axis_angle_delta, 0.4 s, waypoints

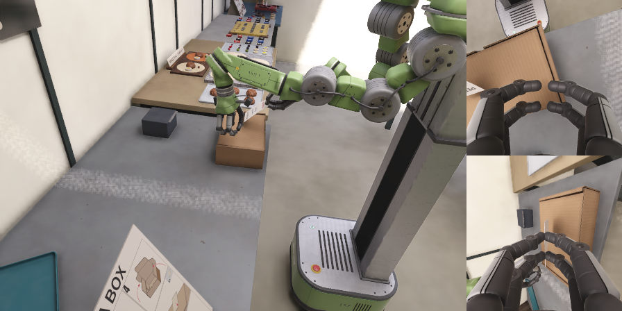R 466 -60 193, 80 -7 -59, -59 -2 -80, 0, tips 19 -5 146, 18 7 147, -18 7 146, -18 -5 146. L 582 96 130, -22 -1 -98, 30 95 -8, 8, tips 18 12 130, 18 -12 130, -18 -12 130, -18 12 131. Base. Camera 490 1027 697, 7 -81 -58, -99 -14 7

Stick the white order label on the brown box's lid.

right position: 4.6 3.4 -1.1; rotation: 0.15 -0.96 0.24 0.8; thumb: 0.0 0.9 -0.4; index: 0.0 -1.4 -0.7; middle: 0.0 -1.1 -0.5; ring: 0.0 1.3 -0.6
left position: -0.1 -0.1 0.0; rotation: 0.16 0.99 -0.04 0.6; thumb: 0.0 0.0 0.0; index: 0.0 0.0 0.0; middle: 0.0 0.0 0.0; ring: 0.0 0.0 0.0
base: 0.0 0.0 0.0
